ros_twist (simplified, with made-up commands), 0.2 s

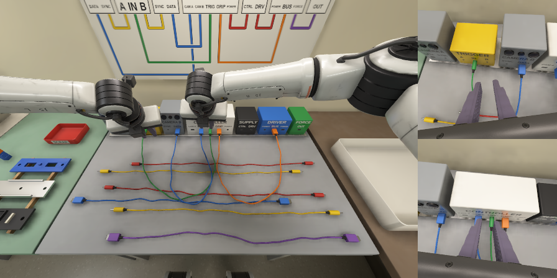R 580 10 100, 50 -3 -86, -7 -100 0, 25. L 534 214 101, 48 12 -87, 25 -97 1, 25. Base. Head 0 48. Camera 149 0 499, 67 0 -74, 0 -100 0

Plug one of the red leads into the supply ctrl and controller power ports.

right_twist: {linear: {x: -0.053, y: -0.165, z: 0.019}, angular: {x: -0.01, y: 0.00, z: -0.66}}
right_gripper: {position: 0.025}
left_twist: {linear: {x: -0.039, y: 0.024, z: -0.025}, angular: {x: 0.01, y: 0.00, z: 0.69}}
left_gripper: {position: 0.025}
cmd_vel: {linear: {x: 0.000, y: 0.000}, angular: {z: 0.00}}
head: {pan: 0.00, tilt: 0.00}
